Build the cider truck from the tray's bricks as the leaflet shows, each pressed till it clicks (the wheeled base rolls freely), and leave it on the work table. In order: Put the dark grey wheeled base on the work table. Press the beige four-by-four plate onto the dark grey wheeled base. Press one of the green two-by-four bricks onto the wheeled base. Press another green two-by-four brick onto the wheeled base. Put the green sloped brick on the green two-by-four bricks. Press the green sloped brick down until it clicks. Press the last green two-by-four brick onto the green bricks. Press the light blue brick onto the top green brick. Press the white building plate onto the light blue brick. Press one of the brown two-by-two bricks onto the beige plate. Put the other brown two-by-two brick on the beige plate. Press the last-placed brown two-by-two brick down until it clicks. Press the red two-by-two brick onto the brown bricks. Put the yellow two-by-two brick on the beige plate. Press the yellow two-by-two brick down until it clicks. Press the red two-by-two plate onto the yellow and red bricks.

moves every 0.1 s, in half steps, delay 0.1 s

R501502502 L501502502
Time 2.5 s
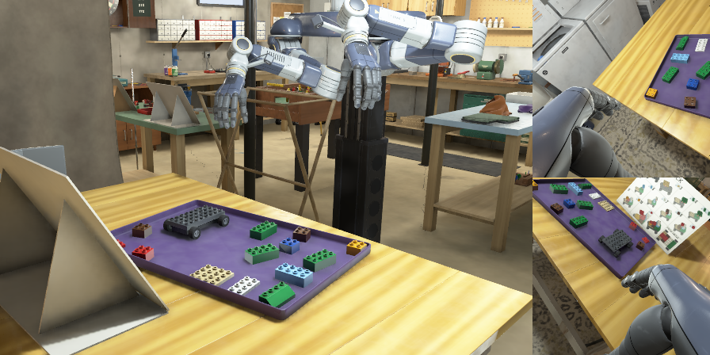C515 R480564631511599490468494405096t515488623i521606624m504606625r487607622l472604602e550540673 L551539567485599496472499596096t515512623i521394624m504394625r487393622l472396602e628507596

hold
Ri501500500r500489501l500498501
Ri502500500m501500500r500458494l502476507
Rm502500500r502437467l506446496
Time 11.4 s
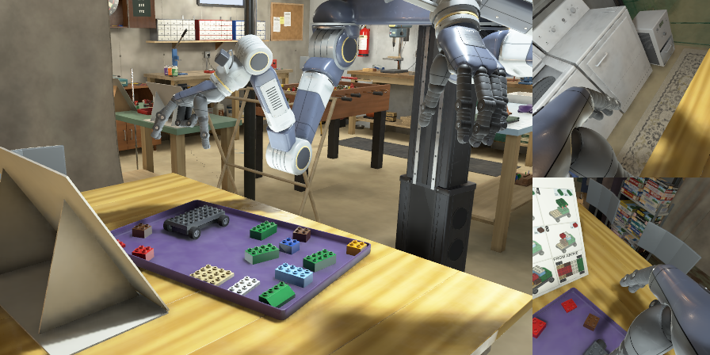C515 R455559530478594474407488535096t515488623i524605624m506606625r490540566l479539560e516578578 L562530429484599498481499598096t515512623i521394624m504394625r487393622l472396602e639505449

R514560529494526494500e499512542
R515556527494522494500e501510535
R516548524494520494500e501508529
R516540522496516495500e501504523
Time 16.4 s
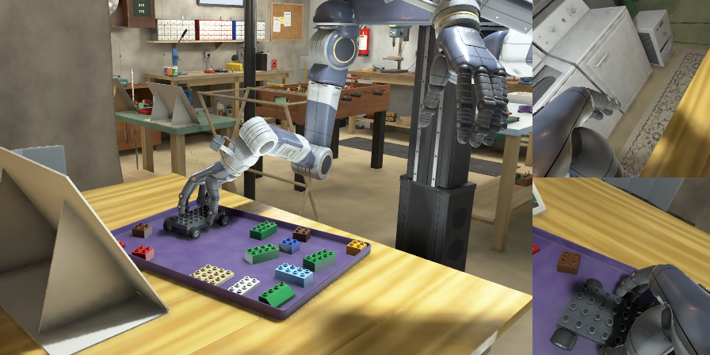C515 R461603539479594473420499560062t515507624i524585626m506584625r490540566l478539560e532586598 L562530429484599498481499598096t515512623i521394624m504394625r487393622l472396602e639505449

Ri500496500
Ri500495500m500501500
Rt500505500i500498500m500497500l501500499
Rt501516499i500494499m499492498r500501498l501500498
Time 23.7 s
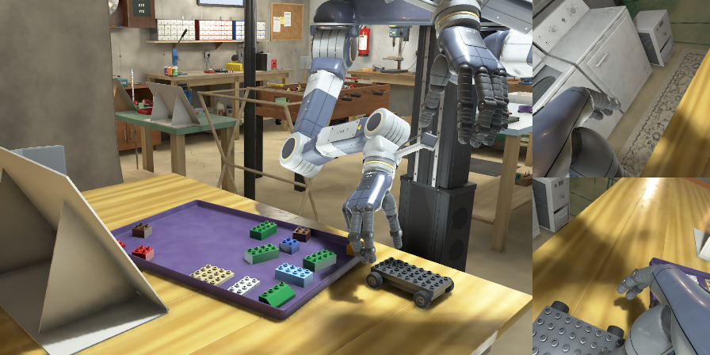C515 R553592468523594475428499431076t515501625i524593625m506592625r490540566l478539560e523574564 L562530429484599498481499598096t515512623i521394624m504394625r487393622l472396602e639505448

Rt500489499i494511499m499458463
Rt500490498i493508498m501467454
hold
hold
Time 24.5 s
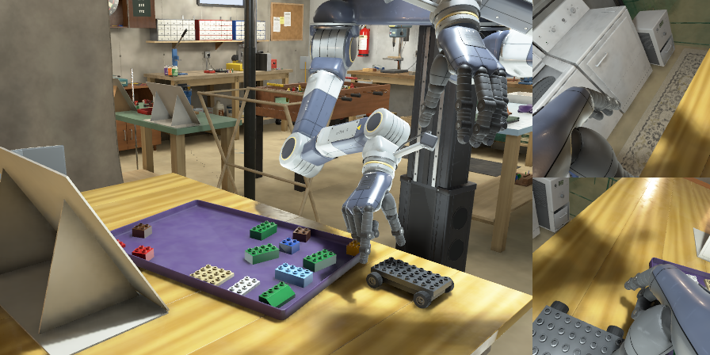C515 R553592468523594475428499431072t515487623i515605624m506543575r490540566l478539560e523574564 L562530429484599498481499598096t515512623i521394624m504394625r487393622l472396602e639505448

R495488504501494502500t500508501i499492501
R484476503501486504500t500512501i499488501
R463482503503480503500t500512501i500488501e469490501
R443494506503476503500t500511498i500494499e462492514
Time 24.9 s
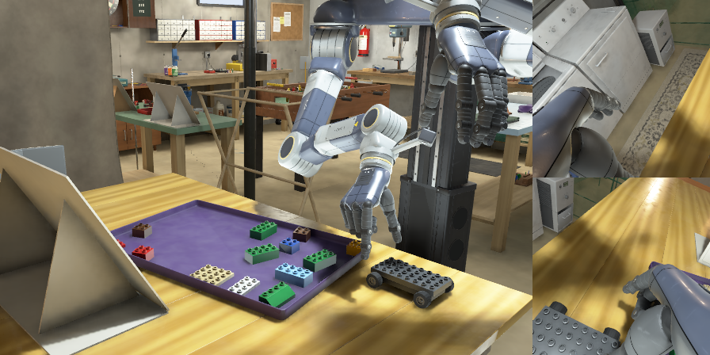C515 R551589468523595477433498426057t515497624i515594627m506543574r490540566l478539560e520573564 L562530429484599498481499598096t515512623i521394624m504394625r487393622l472396602e639505448

R423498508503472503500t500511492i500492490
R411498510504468505500t500514483i500491485
R407498511504468505500t501510485i501490483
R406498509504466507500t501510490i502491490
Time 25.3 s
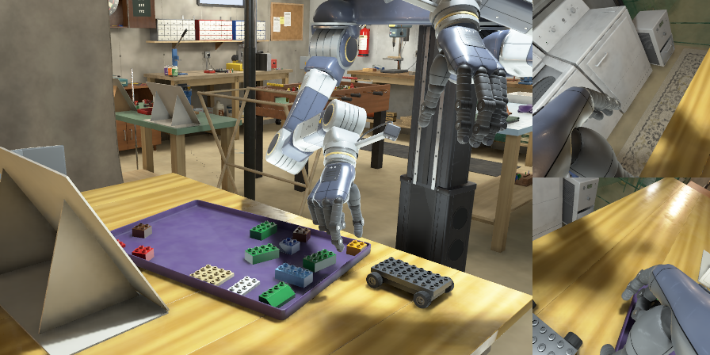C515 R533588470524596486451499413034t516513613i515581614m506543574r490540566l478539560e511573571 L562530429484599498481499598096t515512623i521394624m504394625r487393622l472396602e639505448

R406498509504466507500t500505498i500501500
R406498509502466508500t500504499i500497500m500500499r500500499l501500499
R406498509502466508500t500502499i500496499m500501500r500500501
R407498511502466506500t501503499i501497497m500501500r500500501
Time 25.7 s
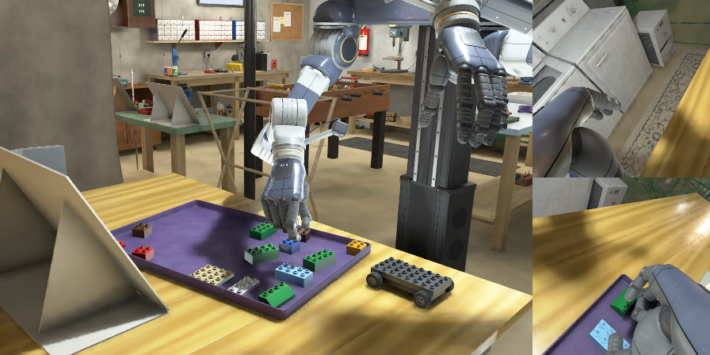C515 R512588471521598494475500403025t516520607i516577609m506543574r490540566l479539560e502568573 L562530429484599498481499598096t515512623i521394624m504394625r487393622l472396602e639505449

R409498510500466506500i501497499m500500501
R408498508501466508500t500500499i500498499r500500499
R409500510501466508500t500505498i501491497m500499498r500500497l500500499
R413506511498468507500t500499500i500498500m500500499r500500499l500500501
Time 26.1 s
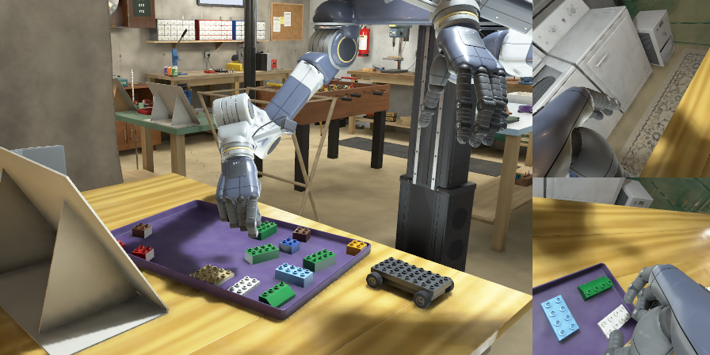C515 R491587473517599500501500400021t517522606i517572607m506544575r490540566l479539559e494560571 L562530429484599498481499598096t515512623i521394624m504394625r487393622l472396602e639505449

R428522510498474507500t500502500i500497500l500500501
R446536507500480506500t500499501i499503502m500500501r500500501
R466550505499486504500r500500501
R480558504499492503500
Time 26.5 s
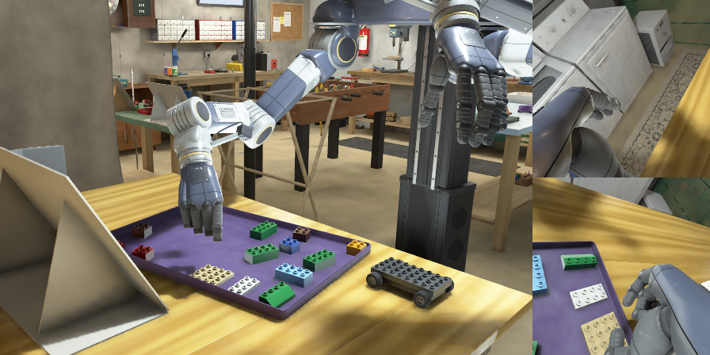C515 R476593474512599503519500402018t517524606i517569607m506543574r490540566l479539560e492555568 L562530429484599498481499598096t515512623i521394624m504394625r487393622l472396602e639505449

R493556504e501500496
R499544504
R499524504
hold
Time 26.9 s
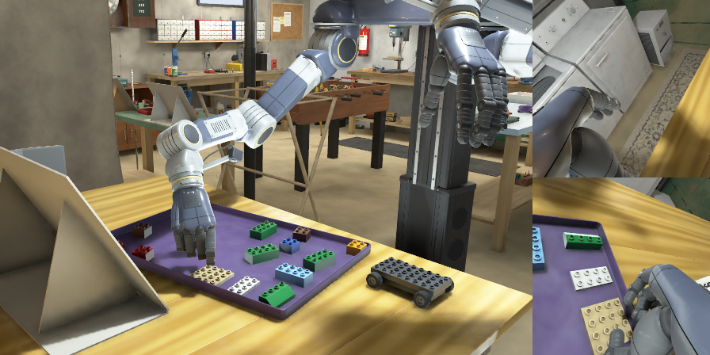C515 R475604475512599503521500402019t517523606i517571608m506543574r490540566l479539560e493556568 L562530429484599498481499598096t515512623i521394624m504394625r487393622l472396602e639505449

hold
hold
hold
R501516502500498500500
R503532501
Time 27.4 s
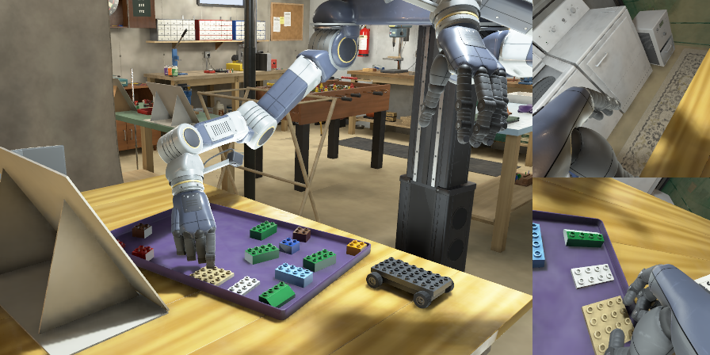C515 R475605474512599503522500402019t517523606i517571608m506543574r490540566l479539560e493556568 L562530429484599498481499598096t515512623i521394624m504394625r487393622l472396602e639505449

R503534501500498500500
R501528502
R501516502
hold
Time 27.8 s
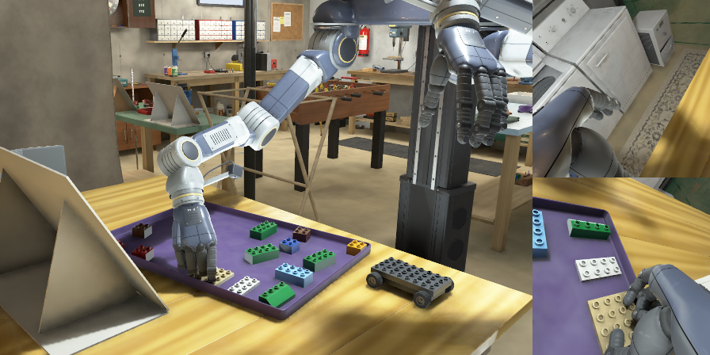C515 R475610474512599503523500403018t517523606i517570607m506543574r490540566l479539560e494557566 L562530429484599498481499598096t515512623i521394624m504394625r487393622l472396602e639505449

hold
hold
R499502504
R499500504
R501502504
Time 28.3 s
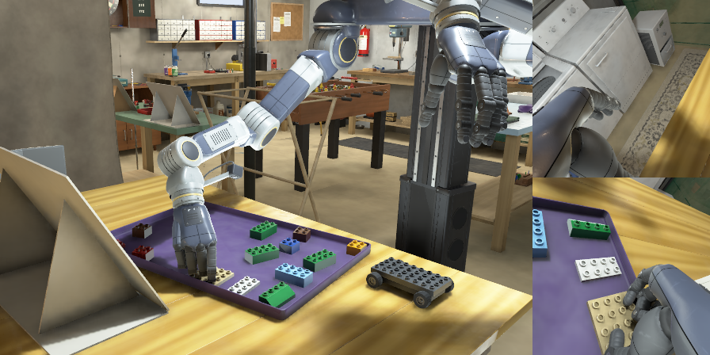C515 R475610474512599503523500403018t517523606i517570607m506543574r490540566l479539560e494557566 L562530429484599498481499598096t515512623i521394624m504394625r487393622l472396602e639505449

R501508504
hold
hold
Ri500501501
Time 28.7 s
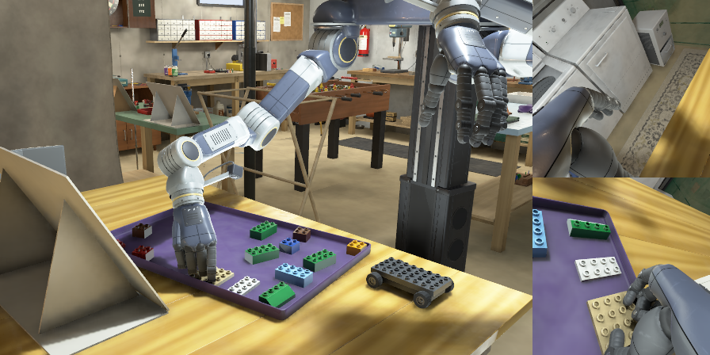C515 R475610474512599503523500403018t517524606i517570607m506543574r490540566l479539560e494557566 L562530429484599498481499598096t515512623i521394624m504394625r487393622l472396602e639505449

hold
Rt501504501i501497501
Ri501496500
Rt500504500i500495500
Rt500499500i500495500
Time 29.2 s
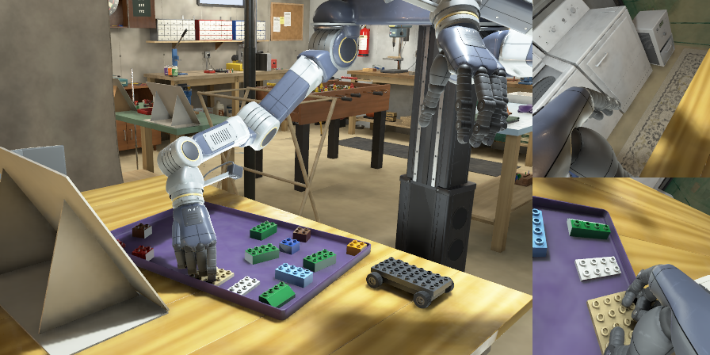C515 R475610474512599503523500403015t517525607i518568608m506543574r490540566l479539560e494557566 L562530429484599498481499598096t515512623i521394624m504394625r487393622l472396602e639505449

Rt500500499i500498499
Rt501503499i501496498m500500498r500500498l500500498
Rt501507498i501495497m500500497r500500497
Rm500500497l501500497
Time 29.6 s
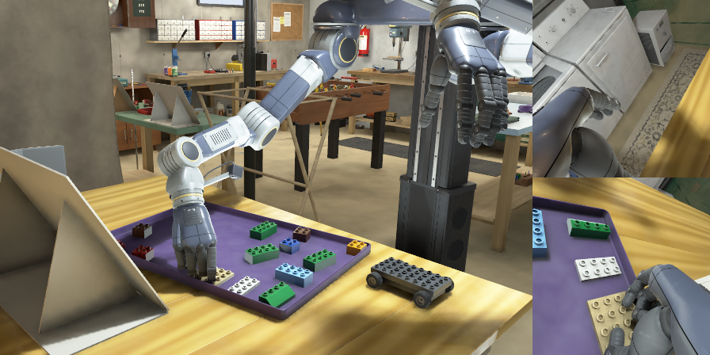C515 R475610474512599503523500403015t517525606i517567608m506543572r490540564l479539558e494557566 L562530429484599498481499598096t515512623i521394624m504394625r487393622l472396602e639505449

R501504504i501493497m500500497r500500497
R501492504m500500497r500500497l501501497
R501478504
R501460502t500506498i501493498m500500497r500500497l500500498
